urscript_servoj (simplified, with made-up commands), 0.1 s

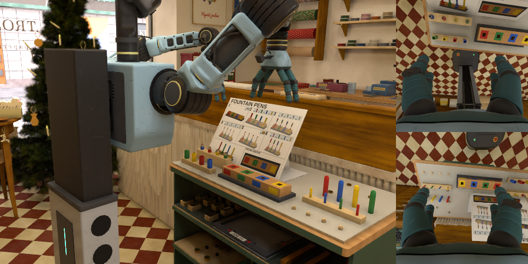R joints -8 134 28 111 -44 87 124, 390 -271 355, 0 0 -100, 0 100 0, 112, tips 19 -66 131, 19 66 131, -19 66 131, -19 -66 131. L joints 114 26 -91 93 -68 98 -22, 446 64 316, 0 0 -100, 0 -100 0, 112, tips 19 66 131, 19 -66 131, -19 -66 131, -19 66 131. Torso joints 690. Base. Camera -492 -867 481, 67 71 -23, 73 -69 1
right: servoj([-0.1398, 2.3394, 0.4815, 1.9343, -0.7715, 1.5165, 2.1641])
right: rq_move(0)
right: set_thumb([0.019, -0.066, 0.131])
right: set_index([0.019, 0.066, 0.131])
right: set_middle([-0.019, 0.066, 0.131])
right: set_ring([-0.019, -0.066, 0.131])
left: servoj([1.9870, 0.4582, -1.5865, 1.6188, -1.1889, 1.7177, -0.3847])
left: rq_move(0)
left: set_thumb([0.019, 0.066, 0.131])
left: set_index([0.019, -0.066, 0.131])
left: set_middle([-0.019, -0.066, 0.131])
left: set_ring([-0.019, 0.066, 0.131])
set_torso([0.690])
set_base([0.000, 0.000, 0.0000])

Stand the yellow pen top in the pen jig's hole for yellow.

right: servoj([-0.1395, 2.3398, 0.4824, 1.9340, -0.7696, 1.5178, 2.1645])
left: servoj([1.9860, 0.4562, -1.5874, 1.6160, -1.1892, 1.7178, -0.3858])
